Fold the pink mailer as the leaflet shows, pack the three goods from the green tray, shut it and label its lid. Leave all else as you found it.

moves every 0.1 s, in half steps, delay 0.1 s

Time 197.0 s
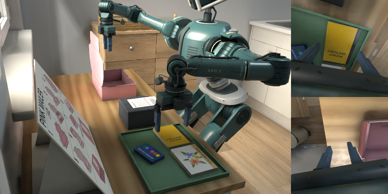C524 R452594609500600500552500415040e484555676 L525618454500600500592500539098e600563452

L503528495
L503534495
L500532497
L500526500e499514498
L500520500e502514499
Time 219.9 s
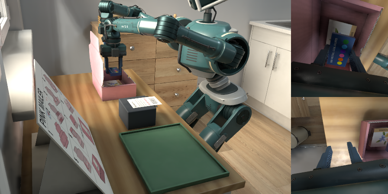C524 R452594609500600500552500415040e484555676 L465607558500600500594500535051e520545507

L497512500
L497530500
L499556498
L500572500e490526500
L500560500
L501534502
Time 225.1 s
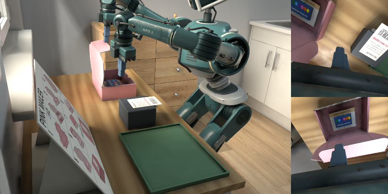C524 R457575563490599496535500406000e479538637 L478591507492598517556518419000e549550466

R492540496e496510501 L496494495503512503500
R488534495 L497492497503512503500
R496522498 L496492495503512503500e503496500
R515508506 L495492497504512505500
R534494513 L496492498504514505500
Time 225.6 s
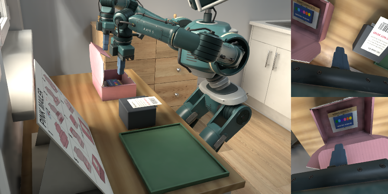C524 R456582562490599496535500407000e478539638 L477589506492598520547522414000e549550466

R547484516 L497492497503514503500
R535486533497500497500 L497492497503512503500
R506492563491500492500 L497492497503512503500
R479496590487500487500e508526597 L490492498503510503500
R463500603484498484500e513534603 L483494501
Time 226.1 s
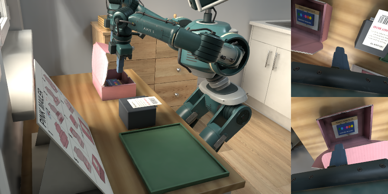C524 R462579573493599492535495407000e480541653 L476586505491597524535525410000e549551466

R460500606484498484500e519538598 L479496499
R458500605482498484500 L476498499
R451504588486500486500 L476498499
R434510565488500489500 L476498499
R419516528 L477498501
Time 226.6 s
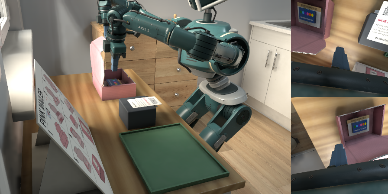C524 R450579599507597478534477409000e484551672 L470585505491597524534526410000e544550469

R407520497499500498500 L477498501
R416524471e469496435 L478498505
R443522456 L481500511
R471514459 L483500517
R490508475 L483500520
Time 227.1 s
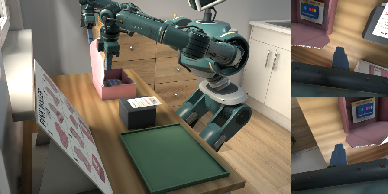C524 R431585595510597476534474410000e477551659 L464585507491597524534526410000e539550474

L487500519
hold
L498500501
hold
hold
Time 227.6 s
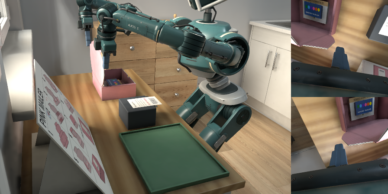C524 R431585593509597476534475410000e477551658 L462585509491597524534526410000e537550475

R507500496 L498500517
R512500493 L498500533
R512500490 L500500531
R512500490 L503502519
R520502496 L511502514e507494496
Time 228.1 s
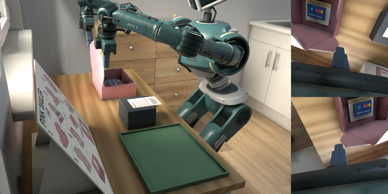C524 R433585591509597476534475409000e477551659 L462585515491597524534526410000e536550477

R528504505 L524504514e515494487
R539508509 L537508519e520498481
R546510509 L542510522e523500478
R551512502 L540512532
R550512492 L533510540
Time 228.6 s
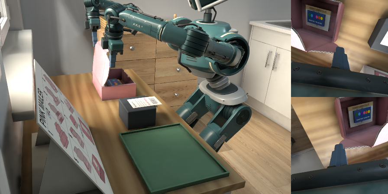C524 R443587593508597476534475409000e480553667 L471587519490597523535525410000e542549472

R543508480 L521508545
R532506473 L509506542
R526504465e497488487 L497504544
R521504459e493488480 L490504545
R516502453 L481502547
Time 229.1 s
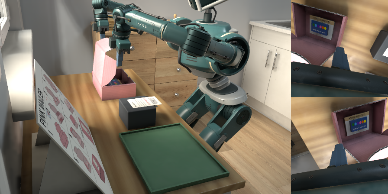C524 R451588588508597476534475409000e480551666 L473587529491597524534526410000e539548475

R506502461 L478500536
R489500496 L489500496
R476500533 L502500459
R481500534 L506500461
R493500514
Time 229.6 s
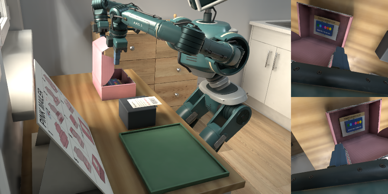C524 R449588586509597476534474410000e480552665 L471587529491597524534526410000e539548475

hold
R500500500
R498500504500502500540 L502500496502498499540
R490498526502514496540 L511498473502488496540
R482496551502526493540 L520496449502474493540e532494473
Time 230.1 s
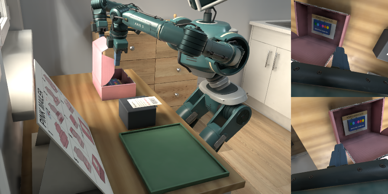C524 R449588588509597476533474409007e480552667 L472587527491597525536526410007e540549473

R477494560502532490540 L521494441502468493540e538494471
R474494553502532490535 L512494443502468493536e532498476
R464496532504532492500 L493498451504468492500e512500490
R455498511504532492500 L474498462504468492500
R451500494504532492500 L457500473502468490500
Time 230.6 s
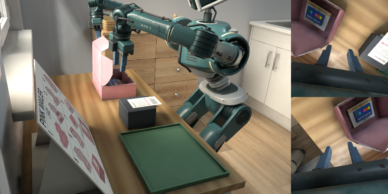C524 R441586600509597476503475403052e482552670 L474586513490596525561525425052e546548469

R449500482504532492500 L449498482502468490500
R463500465503526495500 L450500502502474493500
R480500454502520496500e486486455 L455502521502480496500
R495502444502516496500 L462504539500484497500
R502502443500514497500 L466502547500486497500
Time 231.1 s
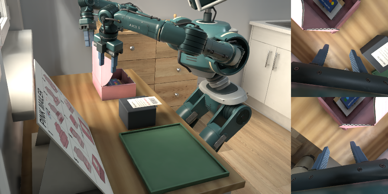C524 R432586592509597476479479405056e477550658 L462586513491597525579522442056e536548478

R503504463 L479502531
R501502486 L492500512
hold
hold
R518496475 L494498531
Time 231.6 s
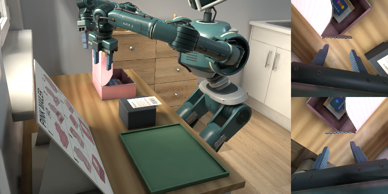C524 R433587585509597476474479406056e476550655 L458586519491597524582521446056e533548481

R534494451 L487494560e480488535
R535494442 L485494567e476488540
R527496451 L488496554e480492535
R523498462 L493500545
R525502474500500500500 L502504537
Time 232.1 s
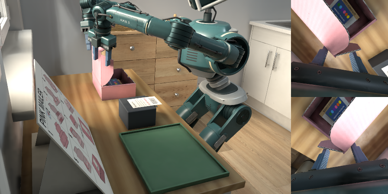C524 R440586574509597476474479406056e476548649 L455585532491597524582521446056e528546490

R534510490 L521512529
R541520505e508500532 L538520521
R543528514 L542528517
R541532515 L538534515
R536536515 L537538513502500499497
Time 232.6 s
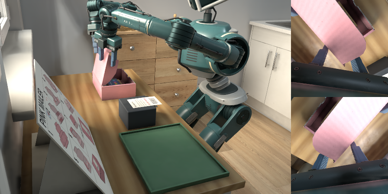C524 R449590574509597476474479406056e477549656 L462590538491597524581521446057e531546484

R530538514 L533540509e515506477
R526542515 L531544506
R523544515 L528546503
R517544514 L524546501
R512542511 L518544500
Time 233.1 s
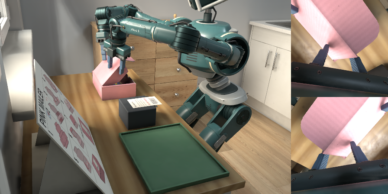C524 R457601578509597475474478406056e478554663 L470600540490596525581522446054e535549479

R508540509 L514542498499500498500
R506536508502502499500 L510538497
R504522505 L505524496
hold
L499504498
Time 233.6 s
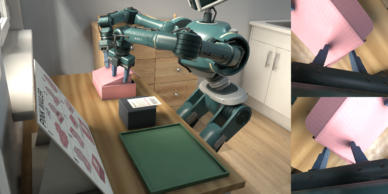C524 R459608580509597476474479406056e478557666 L474608540491596525581522446054e535552476

hold
R497496500500500500540 L496498498499500498516
R493478498500500500540 L492482496
R485458494500500500540e500478487 L485460494
R475444492500500500532e499472480 L475444489
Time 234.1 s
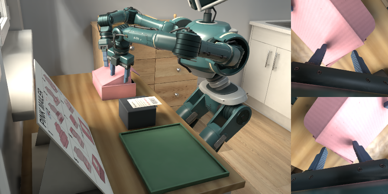C524 R457604580509597476474479406077e478555664 L472604539491597524581521446070e535551478

R465440490 L466440484
R454442489 L458442480
R450450487 L458448480500498500500
R450462471 L475448489500488503500e498472517
R452476454500498503500 L501448504499478506500
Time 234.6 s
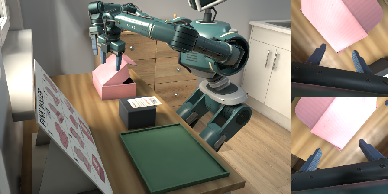C524 R445590576510597476474479406100e477549654 L463589535490597524583521449070e532546483

R460492442500492503500 L525446521501468507500
R465506438499482506500 L538446531501460507500
R471520443499460511500 L542450538501456507500
R478530451497440518500e493512441 L540460542502456506500
R480540457495430519500 L532478554508448509500e526452515
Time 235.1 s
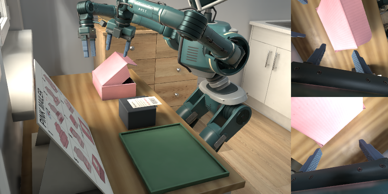C524 R437593561509597478502477403100e473551636 L472576543476595519594527480070e540534483

R484544459497436518500 L524496563513438513500
R495556463499460511500 L518510571516434516500
R504564471 L513516569514438514500
R504546483 L507512546510460509500
hold
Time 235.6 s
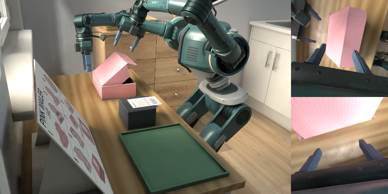C524 R436606553508597479534478409100e472558628 L476577560457590512587538531070e543524491

hold
hold
hold
hold
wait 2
R500498500
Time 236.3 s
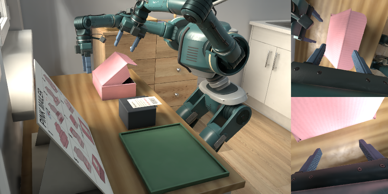C524 R436606552508597479534478409100e472558628 L476577559457589512587538532070e543524491

hold
hold
hold
R505520503500498500500 L512534511e518466524
R511540507 L524568516499498498500e541428562
R516556510 L530580517e551416590
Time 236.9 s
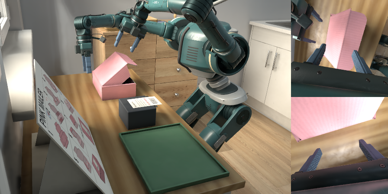C524 R437609553508597479534478409100e472559630 L478582561457590512587537532070e546516497

R519556510 L529572510e543434592
R523542509 L513560500e519464567
R523524509 L493548495e495492538
R514510504 L474540490502500496500e471516509
L461536488504500492500
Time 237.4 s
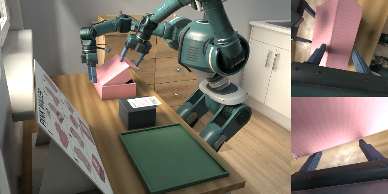C524 R442619555508597479534477409100e471563635 L481598562457590511587537533071e549509512

L452534483507498484497
L447540479511498475500
L460550484511498473500
L486556493511498470500
L506554501513498469500
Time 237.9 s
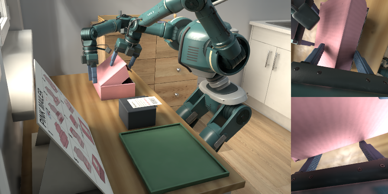C524 R442619555507597479535477409099e471563635 L471603558465593514590529533071e539519505

L504530502511498475500
L504518502507498484500
hold
hold
hold
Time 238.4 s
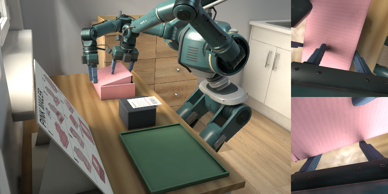C524 R442619555508597479534477409100e471563635 L472608559477595519592515535070e536524502

R493480495502498499460 L510508502500500497530
R481458495502498499460 L518510506
R472434510500500500460 L522514508
R470426530500500500460e507462505 L518518506
R469430538499506498460 L511526504
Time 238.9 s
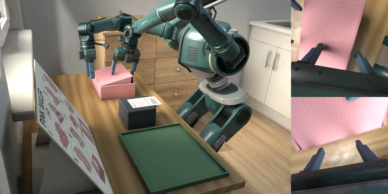C524 R438609556508597479534478409074e472558634 L475610560477595519592515535094e536522503

R474444537499512496460 L506530501
R481468534501522494500 L503532500
R487484529501528492500 L502528499
R490492526501532492500 L503520500
R487494529500534490500 L503514500
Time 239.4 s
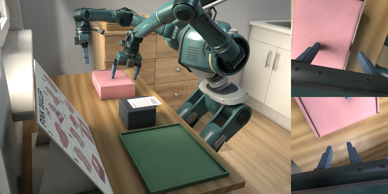C524 R433598565509597478517476404030e473554638 L476614560476595519592517535100e535523504

R487496529500532490500 L503490500
R488494526500532490500 L503458500e513494487
R490492526501532492500 L500428500e523484484
R492492525501530492500 L501420502e525480487
R496496517501518494500 L500448500e515488493
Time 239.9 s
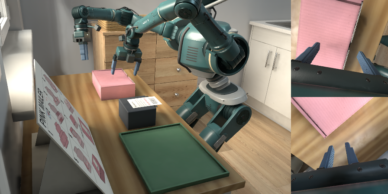C524 R429596573509596475486476404030e473554644 L476604560477596519592515535100e539520502

Le506496498
hold
R500500500500500500500 L500500500
B498500500
B490498499
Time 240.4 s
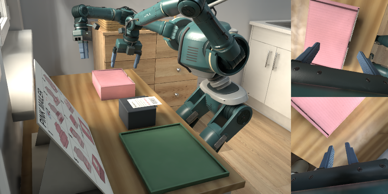C524 R429596574510596474480477405030e473554645 L476600560478596519592514535100e540520502

R500500500 B477494496
L503500503500500500500 B462490494
L503498503 B453487493
B451487493
B458489493
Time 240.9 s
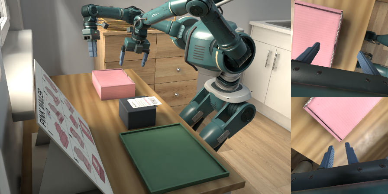C524 R443596587509596474479477405030e491554658 L490600572479596520593514534100e554520514

B472493495
hold
hold
hold
hold
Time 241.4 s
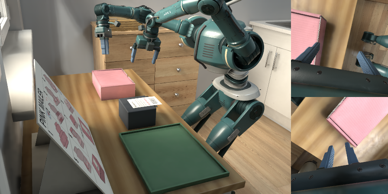C524 R451596594509596474478477405030e497554663 L498600579479596520593514533100e559520518

hold
hold
R499500498500502500489 L499498496500506503460
R500504490501518494500 L496484470498542517460
R502508480504534489500 L494472440496578532460
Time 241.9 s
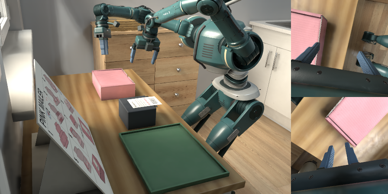C524 R451596594509596474476477406021e497554663 L498599578478595521595516528092e560521514

R501510473504542486500 L492468421490594542460e542542387
R500508474503544487500 L493470420487592547460e549546397
R499510477501544486500 L496474420481588552460e556548404
R502510475501544486500 L499480418477584553500e562552412
R501510476504544486500 L502486418471578556500
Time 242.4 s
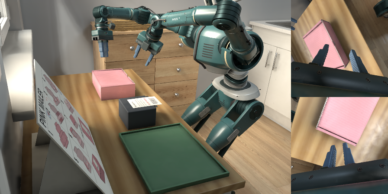C524 R451599587510596473439484422019e496555658 L496592558462586534571551450047e574533487

R499508477504544486500 L506490417466572557500
R500508474503542487500 L512496417462566558500
R500510474503542487500 L515500418456562557500
R501510476503544487500 L519504419451556554500e580548459
R501508479503540487500 L522506420447550552500e583544468
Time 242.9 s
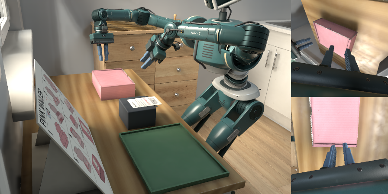C524 R451601581511595472412495452019e496555652 L499590535442574536498542409030e595549472

R501504486501526492500 L526510421444546549500e583546475
R501502494 L529514422441540544500
L531516425436536542500
L535516429435534538500
L541518430432532533500
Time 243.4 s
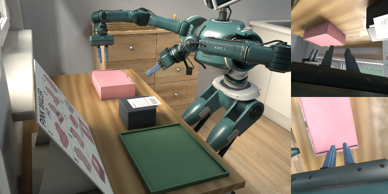C524 R451602578511595471406500466019e496555651 L507593515425562524456481412030e617563467

L543518433431528529500
L546518436430524525500
L547518438427522522500
L550518441425522516500
L549516446429518512500
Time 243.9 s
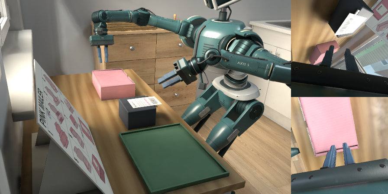C524 R451602578511595471406500466019e496555651 L519598497415553506450425457030e639578472

L532510466454510507500e543534524
L511502488481504503500e518516509
Le500504500
hold
hold
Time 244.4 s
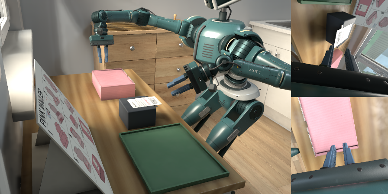C524 R451602578511595471406500466019e496555651 L525599492413550497451414483030e645583475

hold
hold
hold
R497500500 L499502498
hold
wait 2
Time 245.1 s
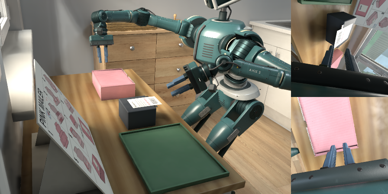C524 R451602578511595471406500466019e496555651 L525600491413550497451414483030e645583475

L489512499493498516500
L479526497487498531500e509518508
L479530499488500533500e505530509
L484522500490500526500
R500500500 L489512499493500519500e501520504
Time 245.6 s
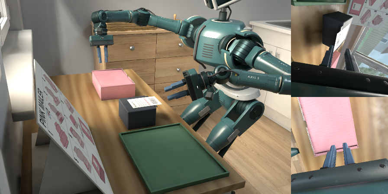C524 R451602578511595471406500466019e496555651 L521605491406532494468406489030e646588476

L492512499493500516500e497504500
L490512498493498516500e491488492
L490514498494498515500e483472486
R500500500 L486512499494500515500e469458479
L477510501494502515500e451450473
